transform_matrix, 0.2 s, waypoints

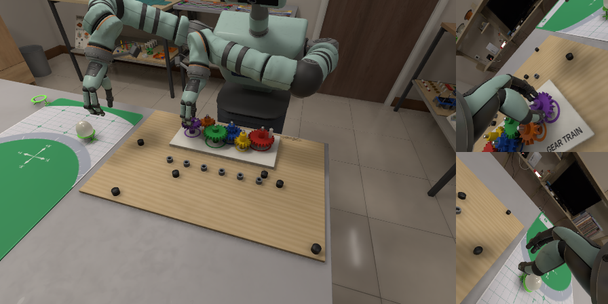R 634 -315 125, 0 0 -100, 100 -1 0, 28, tips 13 19 105, 20 60 105, 5 60 105. L 536 -112 74, 0 0 -100, -100 -7 0, 29, tips 13 -19 105, 20 -60 105, 5 -60 105. Base. Camera 1075 151 482, -71 -19 -67, -29 96 3
right matrix: 0.006 1.000 -0.001 0.634 1.000 -0.006 0.003 -0.315 0.003 -0.001 -1.000 0.125; gripper: 0.028; thumb: 0.013 0.019 0.105; index: 0.020 0.060 0.105; middle: 0.005 0.060 0.105
left matrix: 0.074 -0.997 -0.002 0.536 -0.997 -0.074 -0.002 -0.112 0.002 0.002 -1.000 0.074; gripper: 0.029; thumb: 0.013 -0.019 0.105; index: 0.020 -0.060 0.105; middle: 0.005 -0.060 0.105
base: 0.000 0.000 0.000

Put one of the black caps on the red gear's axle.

right gripper: 0.029
left matrix: 0.074 -0.997 -0.001 0.539 -0.997 -0.074 0.002 -0.107 -0.002 0.001 -1.000 0.095
